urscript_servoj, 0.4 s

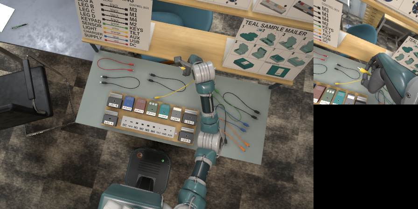R joints 61 15 -27 81 35 -101 40, 661 -76 1252, -18 26 -95, 97 -11 -21, 1, tips 18 35 106, 18 57 108, 6 46 62, -10 44 55, -22 42 50. Torso joints 915. Base. Camera 325 -21 2155, 16 4 -99, 22 -97 -1
servoj([1.0589, 0.2674, -0.4787, 1.4062, 0.6158, -1.7712, 0.7029])
rq_move(252)
set_thumb([0.018, 0.035, 0.106])
set_index([0.018, 0.057, 0.108])
set_middle([0.006, 0.046, 0.062])
set_ring([-0.010, 0.044, 0.055])
set_little([-0.022, 0.042, 0.050])
set_torso([0.915])
set_base([0.000, 0.000, 0.0000])

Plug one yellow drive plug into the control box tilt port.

servoj([1.2775, 0.2428, -0.4436, 1.2989, 0.6580, -1.9094, 0.6727])
rq_move(254)
set_thumb([0.019, 0.046, 0.101])
set_index([0.021, 0.046, 0.101])
set_ring([-0.011, 0.044, 0.054])
set_base([0.000, 0.000, -0.0001])
